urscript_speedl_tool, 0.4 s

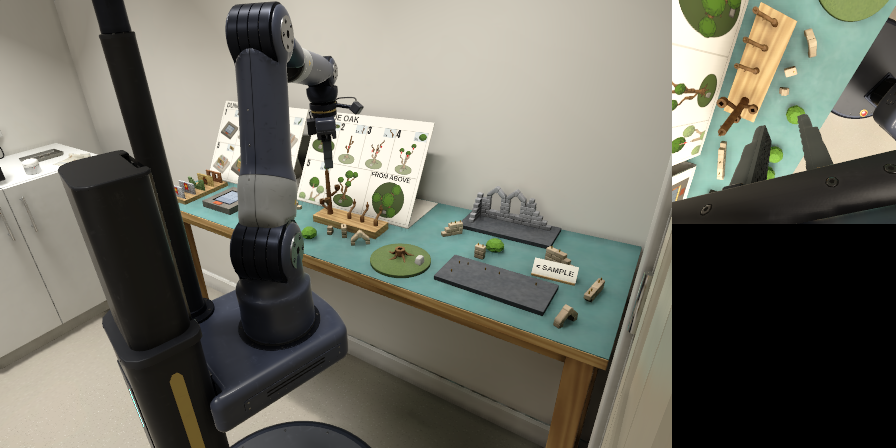R -47 383 1108, 1 100 -1, 8 -1 -100, 31. Base. Camera 598, -3 46 89, 100 7 0

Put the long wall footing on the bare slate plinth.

speedl(in_tool([-0.146, -0.215, 0.059, 0.00, 0.00, 0.47]), a=5)
rq_move(184)
set_base([0.000, 0.000, 0.000])
